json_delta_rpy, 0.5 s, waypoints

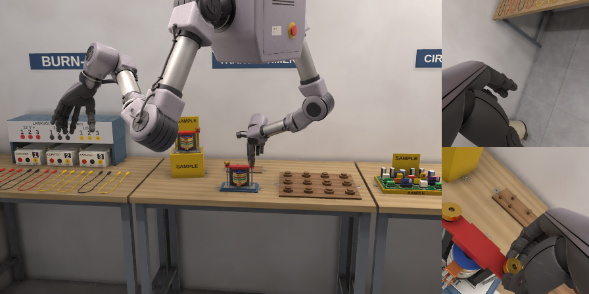R 299 -419 118, 0 1 -100, 64 -77 -1, 16, tips 15 31 124, 22 62 125, 5 62 125, -12 42 56, -28 39 52. L 360 395 415, -16 28 -95, -99 -2 16, 96, tips 15 12 123, 26 -105 124, 5 -106 125, -16 -106 122, -40 -102 103. Base. Camera -731 1126 686, 59 -76 -26, -79 -61 -2

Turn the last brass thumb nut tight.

{"right": {"position": {"x": 0.5, "y": -2.6, "z": -0.3}, "rotation": {"roll": -0.6, "pitch": -0.1, "yaw": -65.8}, "grip": 0.02, "thumb": {"thumb_x": 1.9, "thumb_y": 14.9, "thumb_z": -4.6}, "index": {"index_x": -0.5, "index_y": -6.6, "index_z": -2.1}, "middle": {"middle_x": 0.0, "middle_y": -7.8, "middle_z": -3.7}, "ring": {"ring_x": 0.2, "ring_y": -1.3, "ring_z": 1.3}, "little": {"little_x": 0.3, "little_y": -0.3, "little_z": 0.2}}, "left": {"position": {"x": 0.2, "y": -0.1, "z": 0.0}, "rotation": {"roll": -0.3, "pitch": -0.1, "yaw": -0.1}}, "base": {"forward": 0.1, "left": -0.2, "turn_left": 0.0}}
